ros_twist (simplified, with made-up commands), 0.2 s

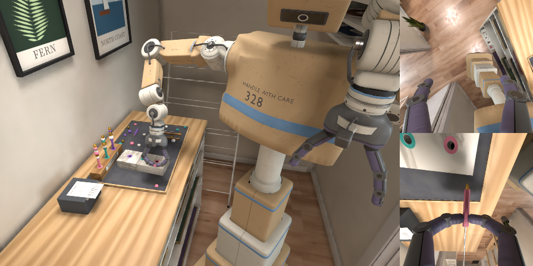R 260 -383 111, 26 17 -95, -52 85 1, 6, tips 0 -12 130, 0 10 130. L 333 237 497, 0 0 -100, 0 -100 0, 126, tips 0 75 146, 0 -74 147. Base. Camera 758 264 806, -65 -53 -54, -65 76 4

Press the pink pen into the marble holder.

right_twist: {linear: {x: -0.131, y: -0.046, z: 0.082}, angular: {x: 0.67, y: -0.79, z: 1.34}}
right_gripper: {position: 0.000}
right_thumb: {thumb_x: 0.000, thumb_y: 0.000, thumb_z: 0.000}
right_index: {index_x: 0.000, index_y: 0.000, index_z: 0.000}
left_twist: {linear: {x: -0.002, y: -0.002, z: 0.001}, angular: {x: 0.00, y: 0.00, z: 0.00}}
left_gripper: {position: 0.126}
left_thumb: {thumb_x: 0.000, thumb_y: 0.000, thumb_z: 0.000}
left_index: {index_x: 0.000, index_y: 0.000, index_z: 0.000}
cmd_vel: {linear: {x: 0.000, y: 0.000}, angular: {z: 0.00}}
